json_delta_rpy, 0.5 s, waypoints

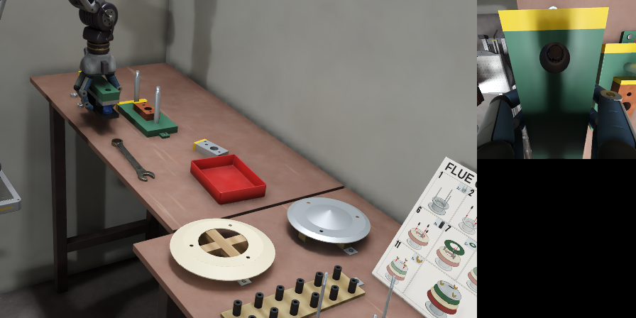R 706 157 924, 0 0 -100, 100 -1 0, 41, tips 18 -28 146, 18 29 146, -18 29 146, -18 -28 146. Camera 25 -1435 1650, 54 71 -45, 83 -55 10

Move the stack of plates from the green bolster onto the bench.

{"arm": {"position": {"x": -0.5, "y": -0.1, "z": -34.8}, "rotation": {"roll": 0.0, "pitch": -0.1, "yaw": 0.0}, "grip": 0.21, "thumb": {"thumb_x": 0.1, "thumb_y": 35.7, "thumb_z": -16.4}, "index": {"index_x": 0.0, "index_y": -47.5, "index_z": -25.6}, "middle": {"middle_x": 0.0, "middle_y": -46.5, "middle_z": -24.8}, "ring": {"ring_x": 0.0, "ring_y": 46.4, "ring_z": -24.3}}}
